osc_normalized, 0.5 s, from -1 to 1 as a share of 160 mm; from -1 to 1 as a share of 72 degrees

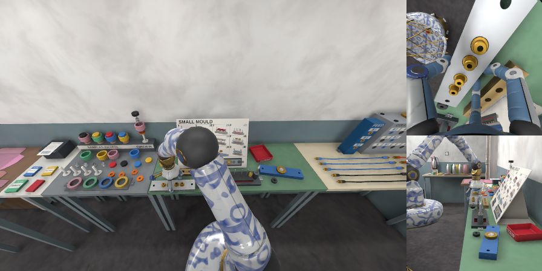R 449 259 16, 0 0 -100, 100 -9 0, 49, tips 0 -52 146, 18 15 143, -17 15 143. Base. Camera 25 142 702, 76 -9 -65, -11 -99 0

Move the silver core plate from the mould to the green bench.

[-0.008, 0.002, -0.006, 0.000, 0.000, 0.000, 0.10, 0.000, -0.254, 0.056, 0.098, 0.151, 0.050, -0.104, 0.161, 0.057, 0.000, 0.000, 0.000]
